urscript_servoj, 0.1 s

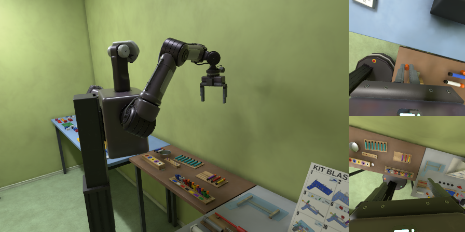R joints 148 -6 -132 70 -72 69 120, 503 1 487, 0 0 -100, 57 -82 0, 110. L joints 78 118 -115 107 -54 -4 11, 172 560 55, 0 0 -100, 90 43 0, 12. Torso joints 729. Base. Camera -94 -1100 741, 32 91 -26, 94 -34 -5
servoj([2.5855, -0.1023, -2.3018, 1.2257, -1.2480, 1.2117, 2.0917]) # right
rq_move(0) # right
servoj([1.3677, 2.0644, -2.0063, 1.8618, -0.9501, -0.0735, 0.1993]) # left
rq_move(227) # left
set_torso([0.729])
set_base([0.000, 0.000, 0.0000])

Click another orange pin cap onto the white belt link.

servoj([2.5794, -0.0999, -2.2982, 1.2276, -1.2461, 1.2040, 2.0959]) # right
servoj([1.4017, 2.0800, -1.9658, 2.0045, -1.0396, -0.1413, 0.3151]) # left
rq_move(255) # left
set_torso([0.731])
